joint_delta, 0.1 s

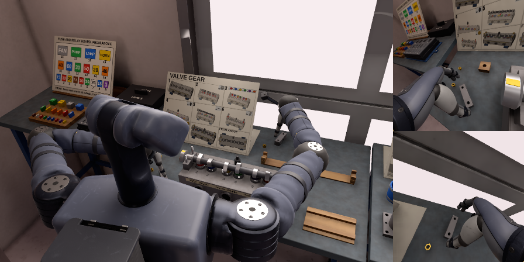R joints 80 26 -78 42 62 -52 49, 795 -274 72, 9 22 -97, 92 -39 0, 84, tips 14 -3 124, 24 96 125, 6 96 125, -10 40 66, -22 39 59. L joints 84 48 -97 129 41 -90 123, 490 161 71, 14 -20 -97, -83 -55 0, 84, tips 15 3 124, 23 -96 126, 6 -96 125, -10 -40 66, -21 -39 60. Torso joints 621. Base. Camera -350 -263 874, 78 25 -58, 25 -97 -8

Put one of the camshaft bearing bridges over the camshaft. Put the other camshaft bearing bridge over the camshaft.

R497498500496499504498499t500500500i500500500m500500500r500500500l500500499 L495499497498494503501501t500500500i500500500m500500500r500500500l501500500 B500500500
